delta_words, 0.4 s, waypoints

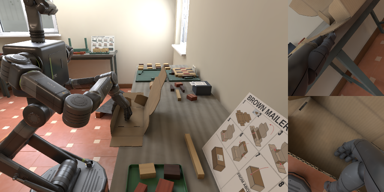R -150 492 904, -33 94 8, 94 34 -1, 63, tips 16 13 126, 21 91 126, 4 92 125, -13 91 121, -27 90 109. L -218 566 1219, 33 91 -23, -74 40 53, 29, tips 56 -104 74, 27 -144 96, 5 -153 102, -18 -144 97, -40 -122 85. Base. Camera 1304, -1 39 92, 100 2 0

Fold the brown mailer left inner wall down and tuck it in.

R left 3 down 8 tipleft 2 close 1t500496499i500497500m500495501r500493500l500496500 L right 38 up 50 away 4 tipnear 1 cw 16 close 1t500500500i500500500m499499500r500500500l500500500 B500500500
